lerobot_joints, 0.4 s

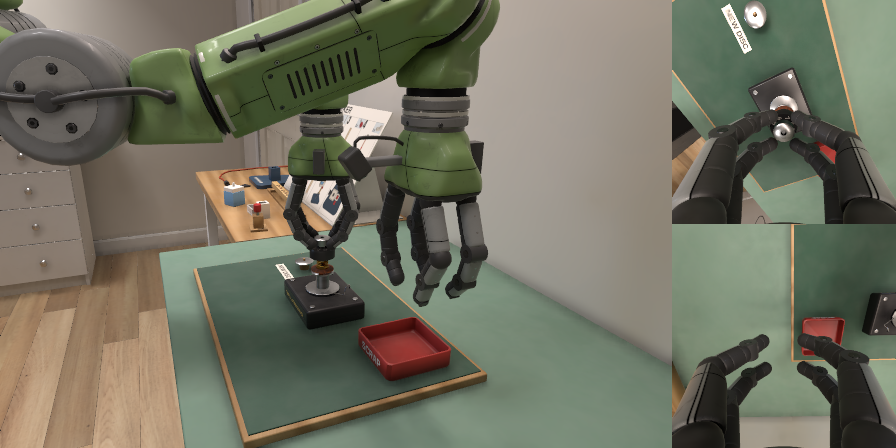R joints 12 0 64 47 124 142 22, 539 -297 166, 0 0 -100, -1 100 0, 31, tips 18 -24 147, 18 23 147, -18 23 147, -18 -23 147. L joints -30 14 41 52 128 137 -47, 519 -51 130, 0 0 -100, 91 -42 0, 14, tips 18 15 146, 18 -15 147, -18 -15 146, -18 15 146. Torso joints 730. Base. Camera 296 -670 369, 35 88 -32, 93 -37 0
{"right_j1.pos": 12.1, "right_j2.pos": 0.2, "right_j3.pos": 63.7, "right_j4.pos": 46.6, "right_j5.pos": 124.1, "right_j6.pos": 142.3, "right_j7.pos": 21.7, "right_grip.pos": 24, "right_thumb_x.pos": 18.4, "right_thumb_y.pos": -23.6, "right_thumb_z.pos": 146.8, "right_index_x.pos": 18.4, "right_index_y.pos": 23.2, "right_index_z.pos": 146.7, "right_middle_x.pos": -18.4, "right_middle_y.pos": 23.2, "right_middle_z.pos": 146.7, "right_ring_x.pos": -18.4, "right_ring_y.pos": -23.2, "right_ring_z.pos": 146.7, "left_j1.pos": -29.6, "left_j2.pos": 14.0, "left_j3.pos": 41.2, "left_j4.pos": 52.1, "left_j5.pos": 128.3, "left_j6.pos": 136.7, "left_j7.pos": -47.1, "left_grip.pos": 11, "left_thumb_x.pos": 18.2, "left_thumb_y.pos": 14.9, "left_thumb_z.pos": 146.5, "left_index_x.pos": 18.4, "left_index_y.pos": -14.8, "left_index_z.pos": 146.7, "left_middle_x.pos": -18.4, "left_middle_y.pos": -14.9, "left_middle_z.pos": 146.4, "left_ring_x.pos": -18.4, "left_ring_y.pos": 14.9, "left_ring_z.pos": 146.3, "t1.pos": 730.0, "forward.pos": 0.0, "left.pos": 0.0, "turn_left.pos": 0.0}

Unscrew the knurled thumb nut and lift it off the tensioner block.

{"right_j1.pos": 12.1, "right_j2.pos": 0.2, "right_j3.pos": 63.7, "right_j4.pos": 46.6, "right_j5.pos": 124.1, "right_j6.pos": 142.3, "right_j7.pos": 21.7, "right_grip.pos": 25, "right_thumb_x.pos": 18.4, "right_thumb_y.pos": -23.5, "right_thumb_z.pos": 146.8, "right_index_x.pos": 18.4, "right_index_y.pos": 24.0, "right_index_z.pos": 147.1, "right_middle_x.pos": -18.4, "right_middle_y.pos": 24.0, "right_middle_z.pos": 147.1, "right_ring_x.pos": -18.4, "right_ring_y.pos": -24.0, "right_ring_z.pos": 147.1, "left_j1.pos": -29.5, "left_j2.pos": 11.4, "left_j3.pos": 48.4, "left_j4.pos": 45.5, "left_j5.pos": 131.4, "left_j6.pos": 132.6, "left_j7.pos": -93.9, "left_grip.pos": 11, "left_thumb_x.pos": 18.0, "left_thumb_y.pos": 14.7, "left_thumb_z.pos": 146.9, "left_index_x.pos": 18.4, "left_index_y.pos": -15.1, "left_index_z.pos": 146.7, "left_middle_x.pos": -18.4, "left_middle_y.pos": -15.0, "left_middle_z.pos": 146.3, "left_ring_x.pos": -18.4, "left_ring_y.pos": 15.2, "left_ring_z.pos": 146.4, "t1.pos": 729.9, "forward.pos": -0.1, "left.pos": 0.1, "turn_left.pos": 0.0}
